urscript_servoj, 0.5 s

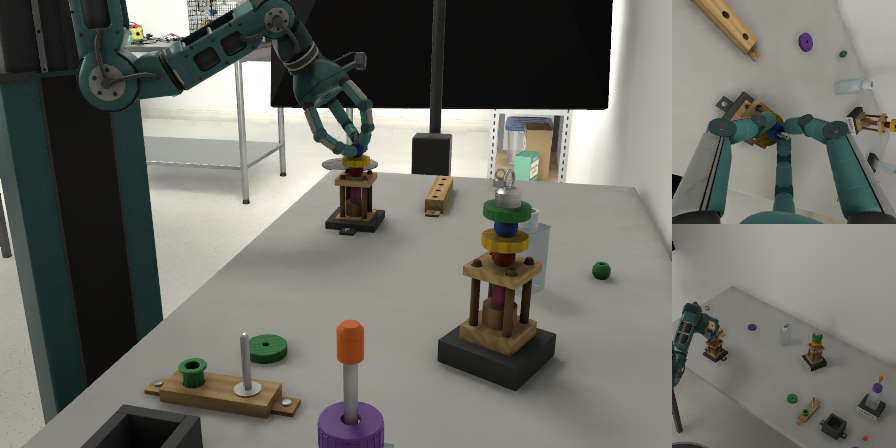R joints -57 -5 123 16 -85 90, 310 307 138, 60 19 -78, 64 -70 32, 15, tips 0 -20 152, 8 4 147, -16 9 151. Torso joints 756. Base. Camera 1097 -422 372, -72 62 -33, 66 75 -1
servoj([-1.0016, -0.0871, 2.1460, 0.2854, -1.4758, 1.5794])
rq_move(228)
set_thumb([0.000, -0.020, 0.152])
set_index([0.008, 0.004, 0.147])
set_middle([-0.016, 0.009, 0.151])
set_torso([0.756])
set_base([0.000, 0.000, 0.0000])

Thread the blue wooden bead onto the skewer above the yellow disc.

servoj([-1.0014, -0.0902, 2.1403, 0.2870, -1.4668, 1.5756])
rq_move(227)
set_thumb([0.000, -0.021, 0.152])
set_index([0.009, 0.005, 0.147])
set_middle([-0.017, 0.009, 0.151])
